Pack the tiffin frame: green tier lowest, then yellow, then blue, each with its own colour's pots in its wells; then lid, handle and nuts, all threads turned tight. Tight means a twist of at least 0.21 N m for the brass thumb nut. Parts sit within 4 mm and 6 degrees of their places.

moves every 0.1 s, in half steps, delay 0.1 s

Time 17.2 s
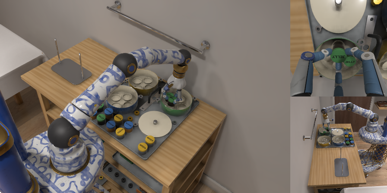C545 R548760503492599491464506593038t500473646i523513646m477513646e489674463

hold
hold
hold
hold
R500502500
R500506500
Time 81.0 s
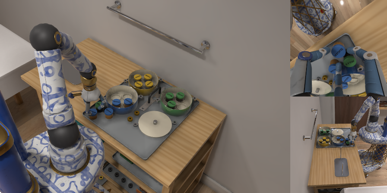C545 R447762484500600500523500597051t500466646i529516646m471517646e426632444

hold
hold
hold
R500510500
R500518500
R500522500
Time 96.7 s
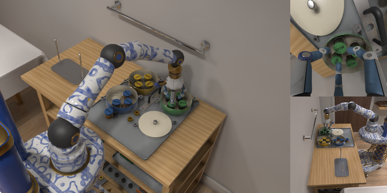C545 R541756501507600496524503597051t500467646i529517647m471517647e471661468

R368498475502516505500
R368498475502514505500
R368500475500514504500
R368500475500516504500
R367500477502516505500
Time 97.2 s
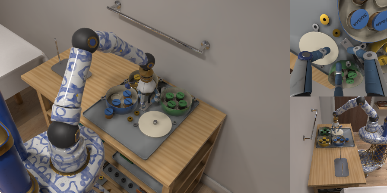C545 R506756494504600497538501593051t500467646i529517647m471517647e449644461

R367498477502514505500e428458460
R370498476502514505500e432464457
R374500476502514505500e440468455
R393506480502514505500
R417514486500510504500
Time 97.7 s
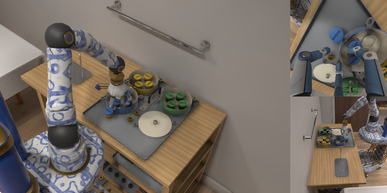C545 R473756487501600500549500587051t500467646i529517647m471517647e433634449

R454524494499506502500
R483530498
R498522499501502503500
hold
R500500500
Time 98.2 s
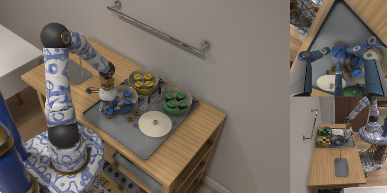C545 R467762486499600500552500585051t500467646i529517647m471517647e432635451

hold
hold
hold
R500508500
R498518499498500499500
R498522499
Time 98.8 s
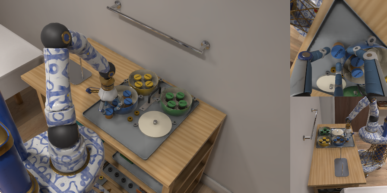C545 R467763486499600500552501586051t500467646i529517647m471517647e432636452

R498520499
R500512500501500498500
hold
hold
hold
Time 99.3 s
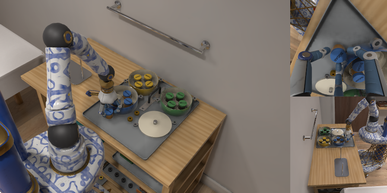C545 R467766486500600499552500586051t500467646i529517647m471517647e432637454

Rt500502500i497498500m503498500
Rt500508500i495497500m508495500
Rt500510500m506496500
Rt500504500i495497500m505497500
Rt500499500i498499500m501500500
Rt500504498i494496497m507495497
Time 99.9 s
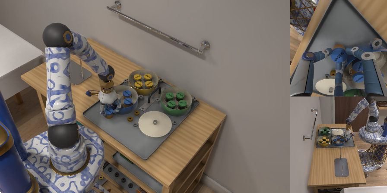C545 R467766486500600500552500586041t500472647i525515647m476514647e432637454

Rt500510496i489493495m512492494
hold
R500498500
R500484500t500509497m511494496
R500466500
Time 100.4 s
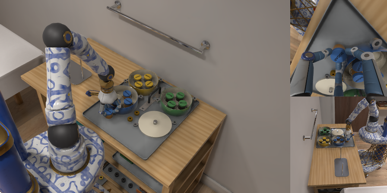C545 R466765486500600499552500586038t500473646i524513646m477513646e432637453

R500436500
R500414500
R501412503501510503500t500510496i488494495m512492495
R505426512501522503500t500512496i487493494m513491494
R511458535500528504500t500513496i485492494m515490494e491502504
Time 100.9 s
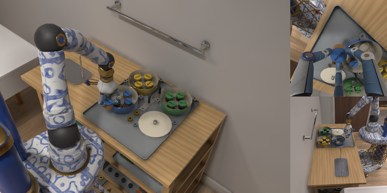C545 R467746487499600501558500581038t500473646i523514646m477513646e430629439

R516488560502534505500m515490493e489524551
R521510584503540506500i486491494e493542578
R526518595503544506500
R526522595502544508500
R523526585504542509500
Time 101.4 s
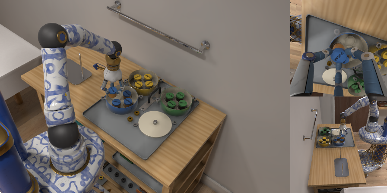C545 R472747509494600503583504555037t500474647i523514646m477513646e429640458

R516544556505536507500
R508562527504528505500
R504558509504516502500
R501542503
R500520500
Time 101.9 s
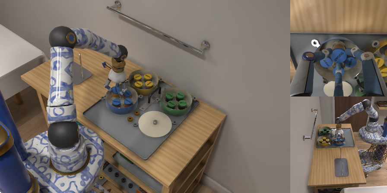C545 R474760517491599506593506537037t500474647i523514646m477513646e433649468

Rt500511496i489492496m513491495
Rt500509497i491494497m510492496
hold
hold
R502508496
R502518496
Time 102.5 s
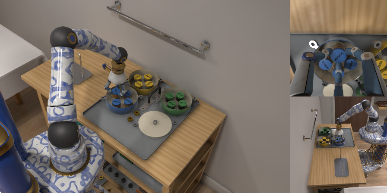C545 R474761517491599507593506537038t500473647i524514646m477513647e433649468

R502520496
R501518498
R500510500
hold
R500502500t500510496i490493496m511492495
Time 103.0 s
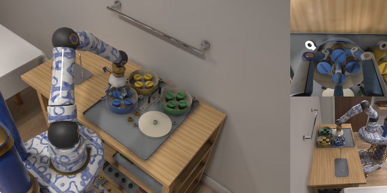C545 R474765516491599506593506537038t500473647i523514646m476513647e434651470

Ri491493496m510493496
Rt500507497i493495497m508494497
Rt500503499i497499499m502498499
Rt500499500i500501500m499500500
Rt500499500i501501500m499501500
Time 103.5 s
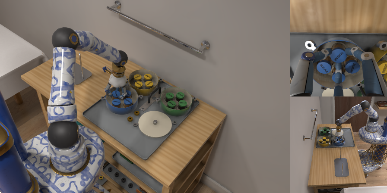C545 R474765516491599506593506537040t500472647i524514647m476513646e434651470

Rt500498500i502501500m498501500
Rt500498500i502501500m498501500
Rt500495500i504503500m495503500
hold
Ri502501500m497502500
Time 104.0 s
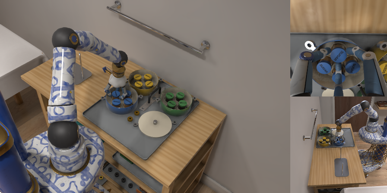C545 R474766516491599506593506537050t500467647i528517647m472516647e434651470

Ri501500500
R500496500
R500484500e490496497
R503468499
R517450498498498499500
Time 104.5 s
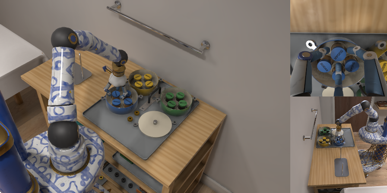C545 R474762516491599507593506537052t500466647i529517647m470517647e433650469

R540438496
R574452494499496497500
R601476493497494496500
R617494492496494495500
R621500489496494495500e566538526
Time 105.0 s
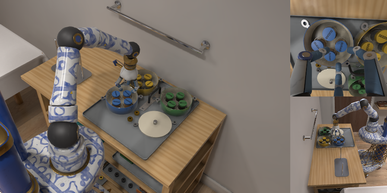C545 R495753515493600504591505541052t500466647i529517647m470517647e443651469

R623500490498492495500e570542521
R623500490498492495500e576544515
R624500489498494495500e581546509
R624500489498494495500e586552505
R624500489498492495500e589558499
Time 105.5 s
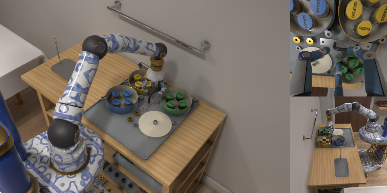C545 R529753512496600501589503546052t500466647i529517647m470517647e464664473

R620502491498492495500
R604506492498494495500
R582512494500496496500
R551520498
R522526501
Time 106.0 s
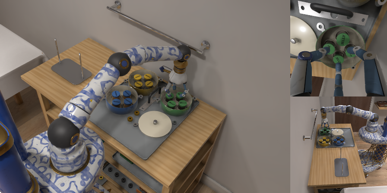C545 R553755510499600499586502551052t500466647i529517647m470517647e485680470

R506518501501500498500
hold
hold
R499498502
hold
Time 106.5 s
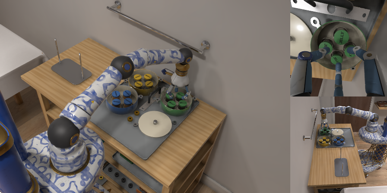C545 R554758511499600499586501551052t500466647i529517647m470517647e486681470

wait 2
Rt500496501i504502501m497502501
Rt500477503i520512503m480512503
Rt500451497i542525497m459524497
Rt500441486i556532485m444532485
Rt500450480i548528479m452528479
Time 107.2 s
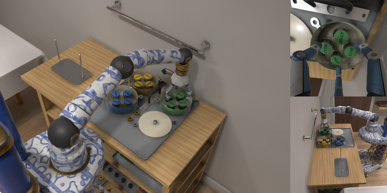C545 R554758511500600499586501551138t500421645i566538647m434538646e486681470

Rt500470483
Rt500486490
Rt500493494
Ri502501498
Rt500499498
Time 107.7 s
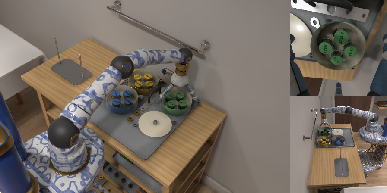C545 R554758511500600499586501551142t500391628i595555629m405555629e486681470

Rt500500499i500500499m501500501
Rt500505504i495497504m505497504
Rt500505504
Rt500505504i495497503
Ri499499501m499500500
Rt500505503i496497503m504498503
Rt500502502i499499501m502499501
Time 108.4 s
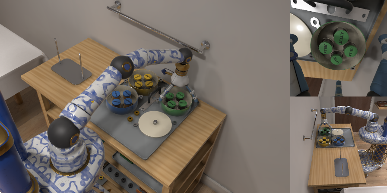C545 R554758511500600499586501551142t500397632i589552633m409553632e486681470

Rt500502501i496498502
Rt500505503i491495505m506496504
R500504500t500501501i499500501m500499500
R500514500t500498499i503502498m499500499
R498528499500498500500
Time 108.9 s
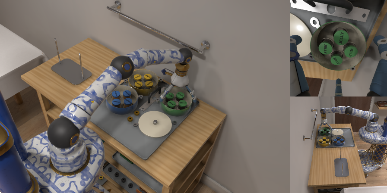C545 R554759511500600499586501551142t500401635i585549636m413550635e486682470

R499540497
R501540498
R501530498
R500516500
hold
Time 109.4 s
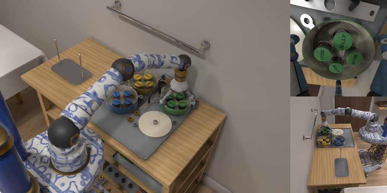C545 R554767510499600499586501551142t500399633i588551634m412551634e486685471

hold
Rm501500500
Rt500506505i495497505m506497505
Rt500511508i490494508m510494508
Rt500512508m510494508
Rt500511507i491495506m511494508
Rt500499500i497499502m502499501
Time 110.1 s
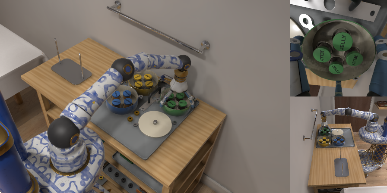C545 R554767510500600499586501551142t500408640i581547640m419547640e486685471

Rt500505502i488493506m511494505
Rt500513504i477487509m522487508
Rt500519507i471483510m528484510
R500494500
R498480499
R500454500
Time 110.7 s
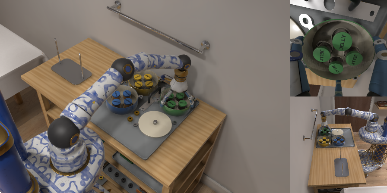C545 R554766510499600499586501551142t500409640i578545641m421545640e486684471

R500424500
R497410501500492500500t500518506
R493412501500478500500
R472430506500468500500e472460501
R446454512500462500500
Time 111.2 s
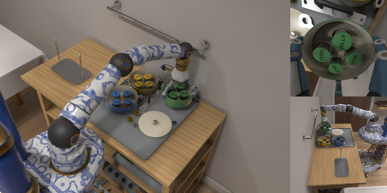C545 R552747511500600500578500563142t500409640i578545641m421545640e483674469

R423468518500456500500
R413472519500452500500
R410474520497452501500
R408474519497452501500
R408474519499450502500
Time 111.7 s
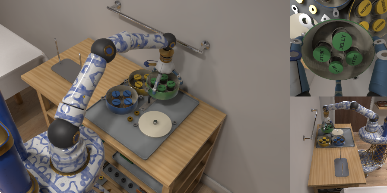C545 R529740516501600500544500590142t500409640i578545641m421545640e465659470

R408472519499450502500
R410472520499452502500
R409472522499452502500e446466487
R410472520500452500500t500518507i475485509m526485509
R410474520498450499500
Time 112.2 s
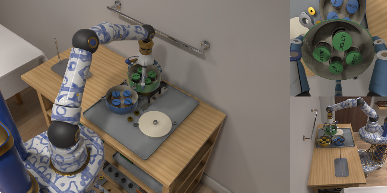C545 R505734521501600500499500600142t500409640i578545641m421545640e450648466

R410474520497450501500
R410474520499452502500
R410474520499452502500
R410472520500452500500
R410474520500452500500
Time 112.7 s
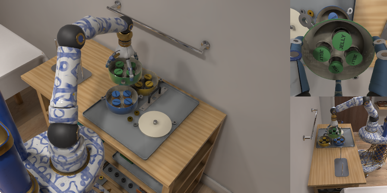C545 R481728527501600500454501589142t500409640i578545641m421545641e440641460

R410472520499452502500
R411474518499450502500
R412474521500450500500e472494489
R410474520500452500500e470496493
R410472520499452502500e475498496
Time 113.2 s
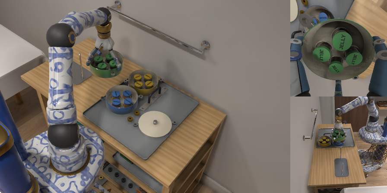C545 R456722532501600500419501559142t500409640i578545641m421545641e433639456

R414474518499452502500
R418476518502454501500t500520507i476485509m525485509
R432480514502464501500
R452484509500476500500
R477490506500488500500
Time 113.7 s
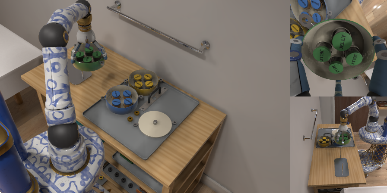C545 R437717536501600500403501526142t500409640i578544641m421545641e428639456

R492494502
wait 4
R501496498
hold
hold
R501494498
Rm524484509 B501506500
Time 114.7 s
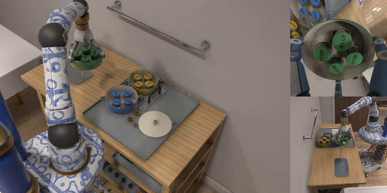C545 R436716536501600500403501524142t500409640i578545641m421545641e428639456

R501496498 B503516500
B504526500
B505534500
B507542500
B508547500
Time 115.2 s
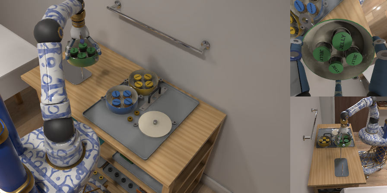C545 R428716545501600501403501524142t500409640i578545641m421544641e418639467

B508549499
B508549499
B508547500
B507543500
Rt499521508i477485509 B505536500
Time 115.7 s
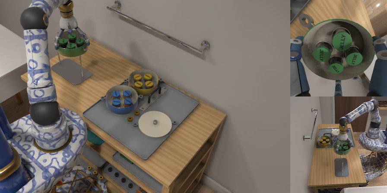C545 R411716565501600500403501524142t500409640i578545641m421544641e401639486

B504526500
B503516500
hold
hold
hold
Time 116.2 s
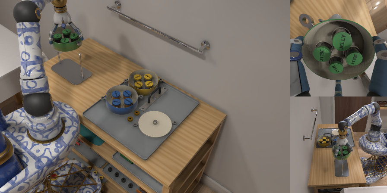C545 R404716573501600500403501524142t500409640i578545641m421544641e396639492

hold
hold
hold
hold
hold
R499510497
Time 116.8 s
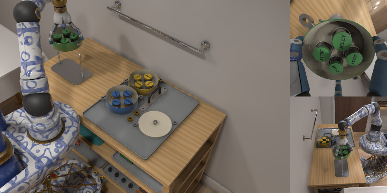C545 R405716572501600500403501524142t500409640i578545641m421544641e396639492

R498524495
R497540494
R498548495
R499544497
R499534497t499522508i478485509m523484509
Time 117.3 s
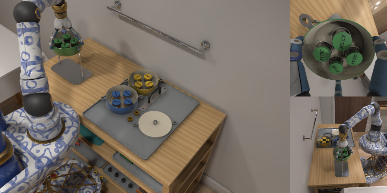C545 R404726571501600500403501524142t500409640i578545641m421544641e396640494

R499526497
R500518500
R500514500
R501512498
R501506498
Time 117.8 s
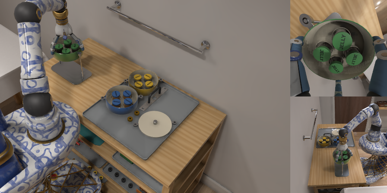C545 R404733571501600500403501524142t500409641i579545641m421544641e396641495

hold
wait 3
R498496499
R497496501
hold
hold
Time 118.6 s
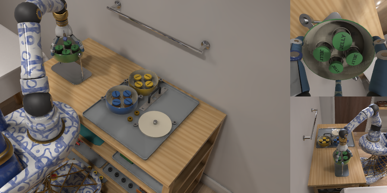C545 R404734571501600500403501524142t500409641i579545641m421544641e396641496

hold
R501512498
R501532498
R500556500
R500574500
R501584498e490530531
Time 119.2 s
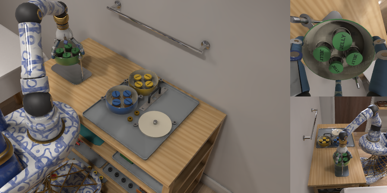C545 R404744571501600500403501524142t500409641i579545641m421544641e395645500

R501584498
R498574499
R501560498t499522508i479485509
R501538498
R501520498
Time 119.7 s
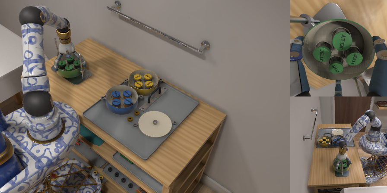C545 R404764571501600500403501524142t500409641i579545641m421545641e395652507

R499506497
R498500499
hold
hold
R500496500500500500500
hold
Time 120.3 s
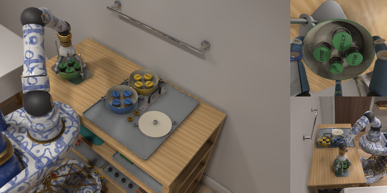C545 R404766571500600500403500524142t500409641i579545641m421545641e395653507

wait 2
R500500500t499519507i482487508m519486508
Rt500508503i493495504m508494504
Rt500499500i501500500m499500500
Rt500499499i501500499m499500499
Rt500499499i501501499m499501499
Rt500499499i501501499m499501499
Rt500495497i504502497m496502497
Rt500491493i507505494m492505494
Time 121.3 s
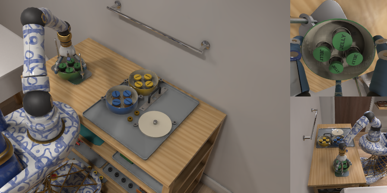C545 R404766571500600500403500524142t500406639i582546639m419546639e395653507

Rt500493495i506504495m493504495
Rm496503497
R501498498i501501499
R500486500
R500468500501500498500
